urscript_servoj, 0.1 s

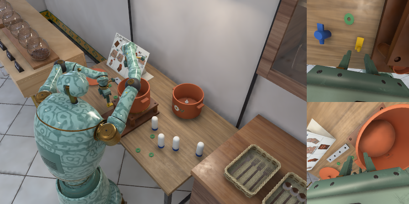R joints 126 -3 -92 40 -121 127 46, 649 -20 282, 0 -1 -100, -73 -68 0, 34. L joints 112 34 -105 108 -118 92 21, 513 130 77, 1 0 -100, -43 -90 0, 40. Torso joints 159. Base. Camera -446 -879 1429, 59 37 -72, 52 -85 -1
servoj([2.1908, -0.0594, -1.6123, 0.6920, -2.1192, 2.2110, 0.8028]) # right
rq_move(176) # right
servoj([1.9602, 0.5883, -1.8240, 1.8842, -2.0626, 1.6136, 0.3641]) # left
rq_move(163) # left
set_torso([0.159])
set_base([0.000, 0.000, 0.0000])

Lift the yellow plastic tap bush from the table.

servoj([1.9602, 0.5811, -1.8230, 1.8752, -2.0610, 1.6146, 0.3625]) # left
set_base([0.000, 0.000, 0.0003])
